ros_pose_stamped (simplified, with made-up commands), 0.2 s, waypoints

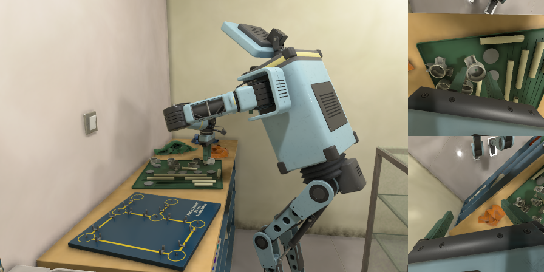R 318 -181 1006, 0 0 -100, 0 100 0, 110. L 409 149 800, 0 1 -100, -30 95 1, 42. Base. Camera -497 1261 1249, 62 -75 -23, -77 -64 -2
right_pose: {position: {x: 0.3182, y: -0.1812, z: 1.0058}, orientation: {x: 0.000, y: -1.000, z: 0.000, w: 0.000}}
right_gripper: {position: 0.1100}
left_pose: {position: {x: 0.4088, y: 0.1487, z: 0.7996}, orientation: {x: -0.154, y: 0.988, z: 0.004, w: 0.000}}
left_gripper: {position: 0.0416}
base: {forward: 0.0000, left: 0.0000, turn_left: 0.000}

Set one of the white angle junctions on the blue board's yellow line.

right_pose: {position: {x: 0.3178, y: -0.1807, z: 1.0060}, orientation: {x: 0.000, y: -1.000, z: 0.000, w: 0.000}}
left_pose: {position: {x: 0.3871, y: 0.1894, z: 0.8131}, orientation: {x: -0.146, y: 0.989, z: 0.007, w: 0.000}}
left_gripper: {position: 0.0311}
base: {forward: -0.0005, left: 0.0007, turn_left: 0.001}
